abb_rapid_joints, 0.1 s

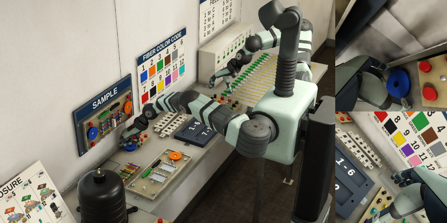R joints 160 63 30 135 58 10 -29, 429 -291 178, 0 1 -100, 100 0 0, 81, tips 13 -10 103, 18 89 104, 3 90 105, -11 90 102. L joints 98 -16 20 43 48 -17 20, 668 96 16, 0 0 -100, -82 -57 0, 43, tips 12 -1 105, 13 -77 105, 6 -37 62, -8 -34 55. Torso joints 793. Base. Camera -364 1410 1194, 46 -72 -52, -85 -52 -2
T_ROB_R: MoveAbsJ [160.2,63.4,30.0,135.0,58.4,9.6,-28.7], vmax, fine, tool0;
T_ROB_R: g_MoveTo 80.6;
T_ROB_R: Set_thumb [12.5,-10.3,103.3];
T_ROB_R: Set_index [17.8,89.0,104.3];
T_ROB_R: Set_middle [3.3,89.6,105.3];
T_ROB_R: Set_ring [-10.6,89.9,102.2];
T_ROB_L: MoveAbsJ [97.9,-16.3,20.4,43.5,47.7,-16.9,19.9], vmax, fine, tool0;
T_ROB_L: g_MoveTo 42.7;
T_ROB_L: Set_thumb [12.4,-1.4,104.6];
T_ROB_L: Set_index [12.8,-76.5,104.9];
T_ROB_L: Set_middle [5.6,-37.0,62.1];
T_ROB_L: Set_ring [-8.2,-33.8,55.4];
Set_torso [793.1];
Set_base [0.0,0.0,0.0];

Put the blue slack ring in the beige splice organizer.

T_ROB_L: MoveAbsJ [98.0,-16.3,20.4,43.5,47.7,-16.9,19.9], vmax, fine, tool0;
T_ROB_L: g_MoveTo 37.6;
T_ROB_L: Set_thumb [12.4,-5.4,104.6];
T_ROB_L: Set_index [12.8,-69.5,105.0];
T_ROB_L: Set_middle [5.6,-37.0,62.2];
T_ROB_L: Set_ring [-8.2,-33.8,55.5];
